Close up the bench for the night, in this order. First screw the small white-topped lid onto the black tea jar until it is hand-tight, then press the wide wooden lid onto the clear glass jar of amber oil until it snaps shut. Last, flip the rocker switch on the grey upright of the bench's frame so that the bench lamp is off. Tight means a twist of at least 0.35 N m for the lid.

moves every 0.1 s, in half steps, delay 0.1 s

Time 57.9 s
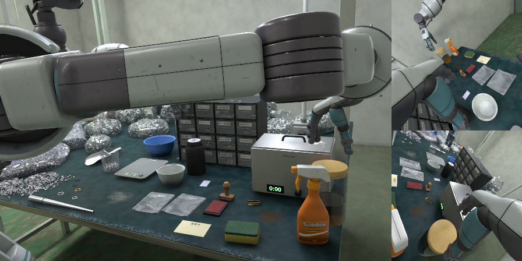C515 R592576482509600503460501592108t521494654i530622655m505622655e536507369 L467569575500600500430500572119t521514652i530372654m506370654e340517603

R499428581511516472500
R501440594511516470500
R501446599511516470500e498442540 Le501500498
R500450603511516470500e495436552
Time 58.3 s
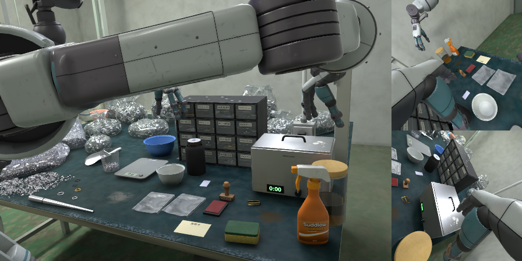C515 R593563500530595507471502596108t521494654i530622655m505622655e535497374 L467569575500600500430500572119t521514652i530372654m506370654e340516603

R500448603511518470500e491428558
R499450604512518468500e488430566
R501450603512516468500e481420578
R501456603510516469500e473414594
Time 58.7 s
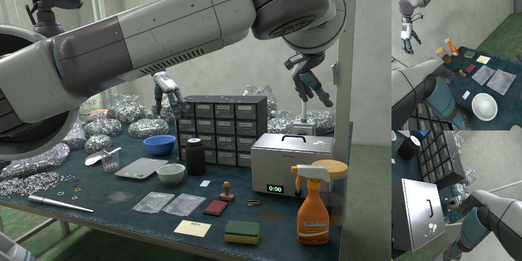C515 R595553520549586509484499599108t521494654i530622655m505622655e533482388 L467569575500600500430500572119t521514652i530372654m506370654e340517603

R503450604510516469500e463408604
R501452605512518468500e460422611
R501452605512516468500e475468595
R501454605512516468500e501532577
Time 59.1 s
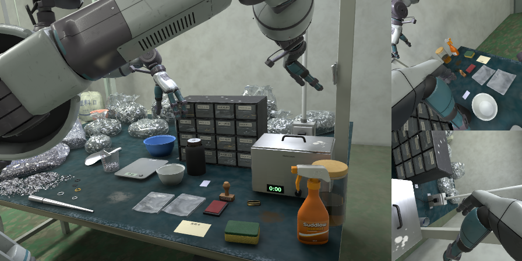C515 R596542541567574507495495600108t521494654i530622655m505622655e526469408 L467569575500600500431500572119t521514652i530372654m506370654e340516603

R508454602512518468500e512562571
R510458598511518470500
R508458593509516471500
R501470571507512477500
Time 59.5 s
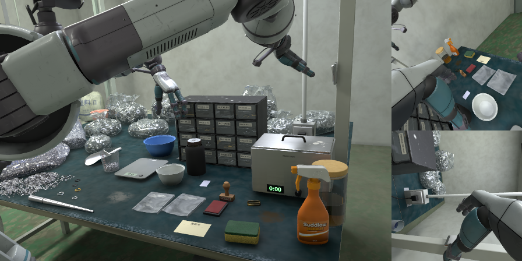C515 R598532561580559503505488599108t521494654i530622655m505622655e526478424 L467569575500600501430499572119t521514652i530372654m506370654e340516603

R499480547505508482500
R504490519504504491500
hold
R503500497
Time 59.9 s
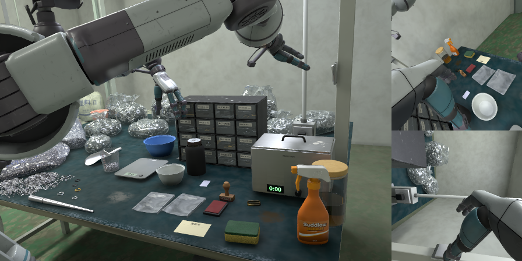C515 R598529567585553501508485599107t521494654i530622655m505622655e525480431 L467569575500600500430500572119t521514652i530372654m506370654e340516603

hold
hold
Rt506503501i500504499m500501500
Rt541527500i502518493m500511499
